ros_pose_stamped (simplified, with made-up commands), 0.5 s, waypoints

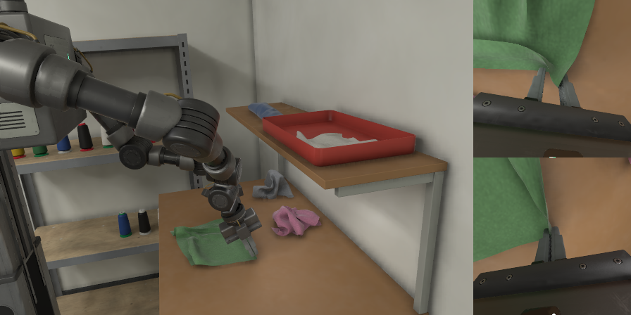R 569 -111 28, 35 0 -94, 94 -2 35, 2. L 575 139 19, 17 0 -99, -1 100 0, 24. Base. Camera 358 -959 592, 20 93 -30, 97 -23 -7
right_pose: {position: {x: 0.5687, y: -0.1108, z: 0.0277}, orientation: {x: 0.702, y: 0.690, z: 0.125, w: 0.126}}
right_gripper: {position: 0.0018}
left_pose: {position: {x: 0.5751, y: 0.1391, z: 0.0191}, orientation: {x: -0.003, y: 0.996, z: -0.001, w: 0.084}}
left_gripper: {position: 0.0237}
base: {forward: 0.0000, left: 0.0000, turn_left: 0.000}

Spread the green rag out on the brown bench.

right_pose: {position: {x: 0.5678, y: -0.1102, z: 0.0281}, orientation: {x: 0.702, y: 0.690, z: 0.124, w: 0.124}}
right_gripper: {position: 0.0000}
left_pose: {position: {x: 0.5751, y: 0.1703, z: 0.0237}, orientation: {x: -0.007, y: 0.996, z: -0.006, w: 0.090}}
left_gripper: {position: 0.0312}
base: {forward: -0.0003, left: 0.0000, turn_left: 0.000}
